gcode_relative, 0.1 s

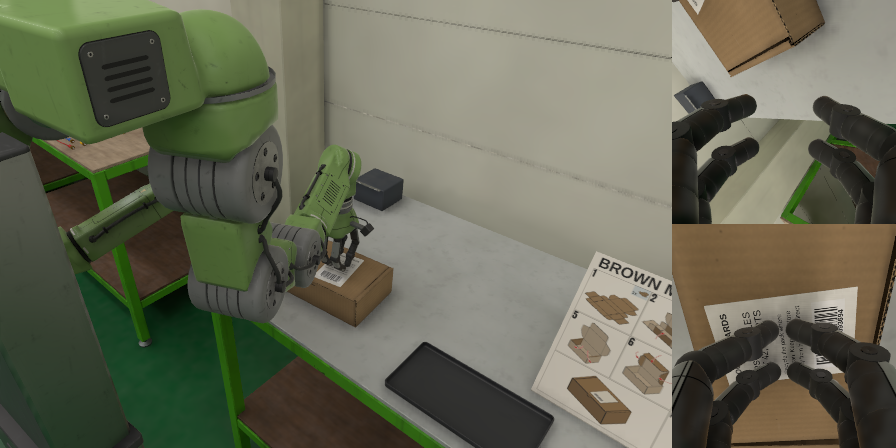R 528 -26 896, 0 0 -100, -100 -1 0, 4, tips 18 -11 148, 18 10 147, -18 10 147, -18 -11 147. L 417 151 968, 65 0 -76, -66 50 -56, 40, tips 19 28 147, 18 -28 146, -18 -27 147, -18 28 147. Base. Camera -230 -597 1614, 67 51 -54, 61 -79 0

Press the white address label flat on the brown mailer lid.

T1 G91 G1 X-11.8 Y0.2 Z0.4
T1 M100 (thumb) 0.1 1.5 -1.2
T1 M100 (ring) 0.0 1.0 -0.3
T2 G91 G1 X0.0 Y0.0 Z0.0 A0.0 B0.0 C0.0 S39.6
